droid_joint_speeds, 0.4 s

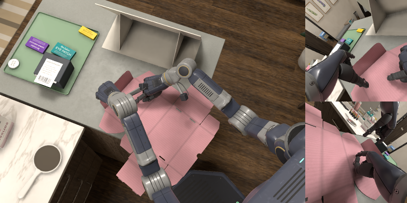R joints 13 38 -24 66 55 -73 -56, 582 -61 882, 8 18 -98, 43 88 20, 0, tips 33 78 94, 29 110 121, 6 40 64, -10 37 58, -22 37 54. L joints -15 47 0 71 -9 -79 12, 651 69 976, 7 0 -100, -100 3 -7, 66, tips 24 6 125, 16 -105 124, 6 -45 78, -11 -41 69, -23 -40 65. Torso joints 609. Base. Camera 227 223 2096, 26 -22 -94, -64 -77 0

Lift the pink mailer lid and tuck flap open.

[0.01, 0.01, 0.00, 0.08, -0.01, -0.06, 0.06, 1.00, 0.000, 0.000, 0.000, 0.000, 0.000, 0.000, 0.000, 0.000, 0.000, 0.000, 0.000, 0.000, 0.000, 0.000, 0.000, -0.05, 0.09, -0.01, -0.14, -0.11, 0.03, 0.16, 0.41, -0.016, -0.022, 0.002, -0.002, 0.038, 0.006, 0.000, 0.004, -0.008, 0.000, 0.000, -0.002, 0.000, 0.000, 0.000, 0.000, 0.000, 0.000, 0.000]
